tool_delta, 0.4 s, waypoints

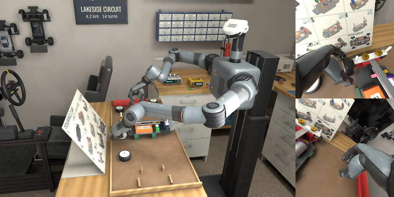R -67 602 1296, 0 100 0, -100 0 4, 31, tips 17 23 123, 26 71 125, 6 70 124, -13 40 67. L -136 667 1007, 14 83 54, 96 -26 15, 74, tips 17 -1 123, 28 -92 125, 6 -92 125, -13 -40 66. Base. Camera 737, 0 41 91, 100 -1 0

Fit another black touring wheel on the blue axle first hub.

R498499498500500501498t500503500i500498500m500497500r500500500 L502500498500500500499t500500500i500500500m500500500r500500500 B500500500
